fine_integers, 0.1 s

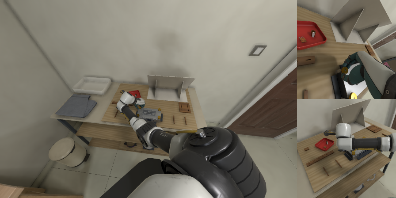R 545 -349 79, 0 0 -100, 0 -100 0, 22, tips 14 28 124, 24 65 125, 6 66 125, -10 43 56, -22 41 51. Base. Head -39 45. Camera 56 -54 760, 54 -44 -71, -63 -78 0
54503,-34868,7949,-31396,56,-12,2245,1354,2827,12434,2427,6498,12506,617,6647,12479,-987,4271,5568,-2172,4147,5088,0,0,0,-6806,7923

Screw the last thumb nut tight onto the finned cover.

54323,-34939,7923,-30649,-6731,2,3189,1415,2334,12337,2443,6968,12489,615,7050,12481,-986,4109,5927,-2171,4047,5386,-1,2,3,-6802,7922
